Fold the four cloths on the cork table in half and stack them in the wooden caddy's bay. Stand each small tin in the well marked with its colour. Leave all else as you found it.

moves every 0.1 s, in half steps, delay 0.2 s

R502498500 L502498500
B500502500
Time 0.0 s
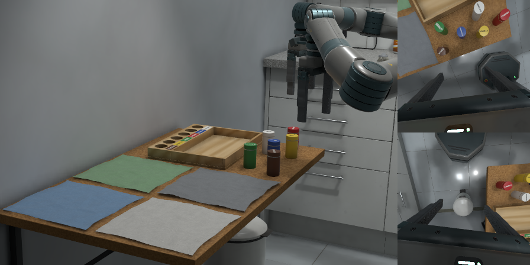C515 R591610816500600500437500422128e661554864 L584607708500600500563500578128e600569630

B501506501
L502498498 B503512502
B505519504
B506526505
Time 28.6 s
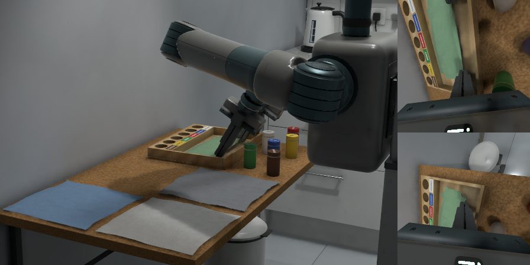C515 R538644778455587521579550464002e646571795 L518644734455587520579550464002e493551666

hold
hold
L501498496
R501498496
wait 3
R500498498502500500516 L500498498502500500516
hold
hold
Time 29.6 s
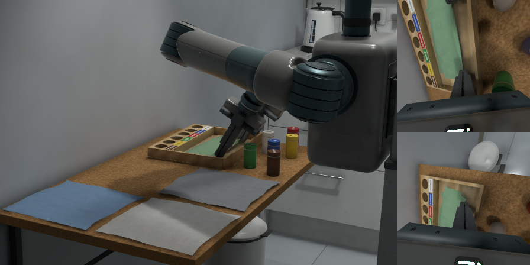C515 R538644777455587521579550463004e646571795 L518644734455587520579550464002e492551666

hold
R500496498 L501496496
R505490497 L505490495
R509482493 L509482493
R513472492 L513472492
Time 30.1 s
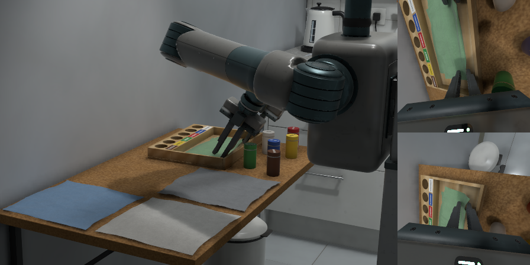C515 R538644777455587521579550464018e646571795 L518644734455587521579550464018e492551666

R518466490 L518466490e510476503
R520464489 L520464489
R522464489 L522464489
R520462489 L520464489
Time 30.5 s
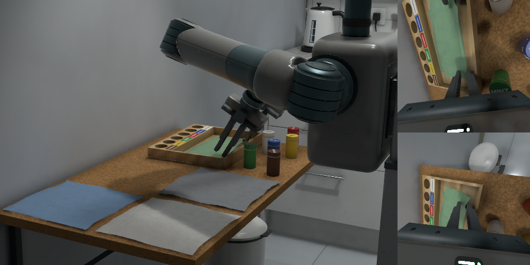C515 R540640777455587521579550464018e648570794 L520640733455587521579550464018e493548666

R518462490 L518462490
R511456493497500493500 L511456493497500495500
R505450497494500487500 L505450495494500487500
R500444498489500478500 L498444498489500478500
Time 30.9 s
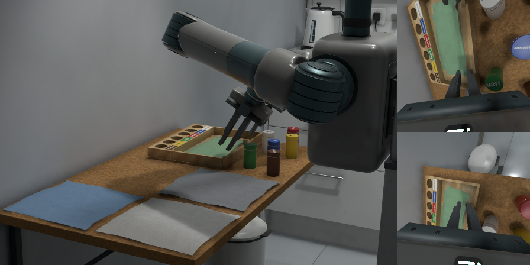C515 R542636775455587521579550464018e651568793 L522636732455587521579550464018e494545666

R496442499486500470500 L496442499486500470500
R496444497484500467500 L496446499486500468500
R496452497486498470500 L498452500488500470500
R499466496491498479500 L498466500491500479500
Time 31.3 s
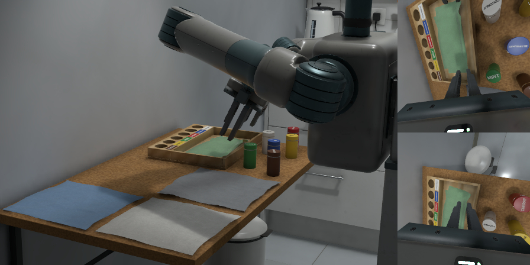C515 R543627775465592516584538461018e643567796 L523627732465592516584538461018e489542661

hold
R501490496
hold
hold
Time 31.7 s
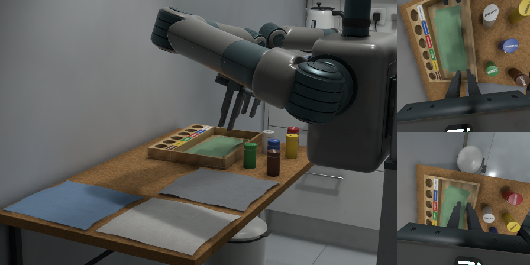C515 R542622775476596511588527460018e638566797 L522622732476596511588526460018e487542659

hold
R478508511499500496482 L479510509499500496482
R454518524497500493500e448504509 L454520522497500493500
R428532538495500489500e418510510 L426534536495500489500
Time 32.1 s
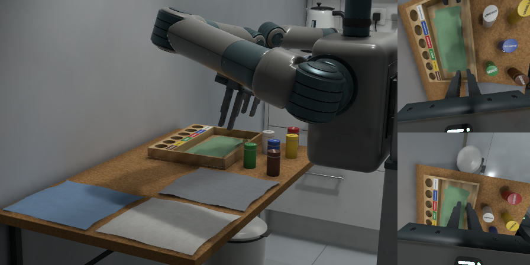C515 R542622775476597511588526460018e636566797 L522622732476597511588526460016e487542658

R411540546495500489500e406510511 L411542544495500489500
R406548549496500487500 L404548547496500487500e492554503
R406548549496500487500 L406550547496500487500
R417546545495502489500 L417546541497500490500
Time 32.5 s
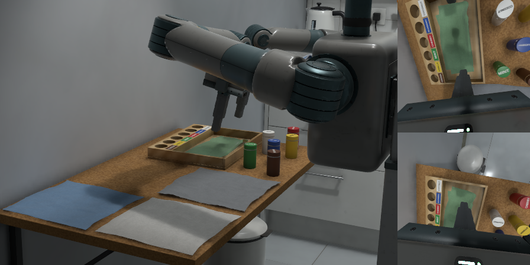C515 R531627781482598508589520460000e623568799 L511627738482598508589520459000e484550658

R432546537497502492500 L433546531497500492500
R452546525499500494500 L452546522499500494500
R467542518499500494500 L467542516499500494500
R478538511 L479540509499500496500
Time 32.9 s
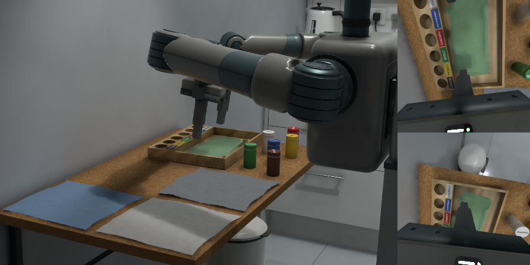C515 R519634788488599505590513459000e611569799 L499634744488599505590513459000e484556659

R485536506499500496500 L483538506499500496500
R489534505 L490534503
R492530503 L492528501
R496522499 L496522499
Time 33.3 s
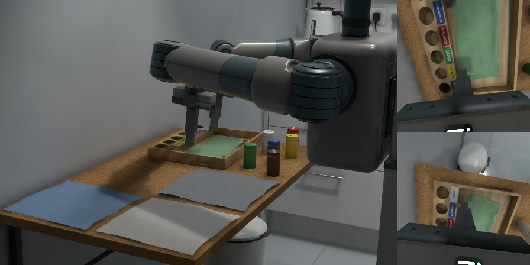C515 R515641791491600504591509459000e605573798 L495642747492600504590509458000e486563661

R498518498 L498516498
R500514498 L500512498
R500512498 L502510498
R500508498 L502508498
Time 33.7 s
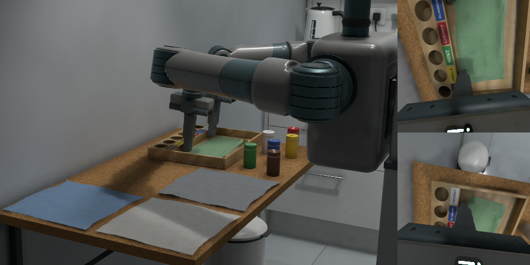C515 R514645791492600503591509459000e604574798 L494645747492600504591509458000e486565661

R500506498
hold
hold
hold
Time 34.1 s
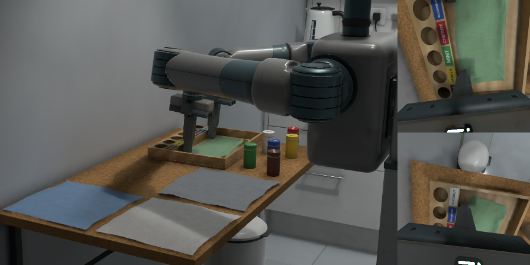C515 R514647791492600504591509459000e604575798 L494646747492600504591509459000e486566661

L501504496
L499504494
L499504490
L498504486e495496495
L497504481
L495504479
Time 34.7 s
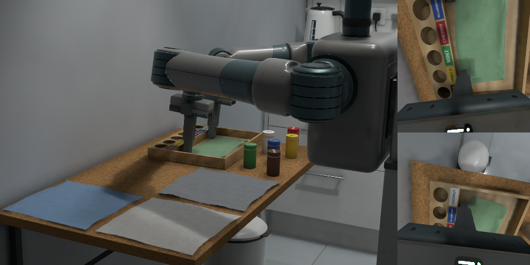C515 R514647791492600504591509459000e604575798 L494646747492600504591509458000e485566661

L493504477
L493504477
L495504479
L495504481
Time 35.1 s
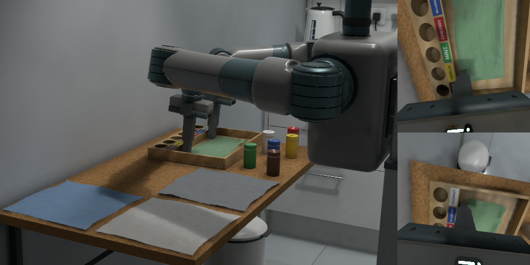C515 R514647791492600504591509459000e604574798 L493646744492600504590509458000e483564658

L496504483
L496504485
hold
hold
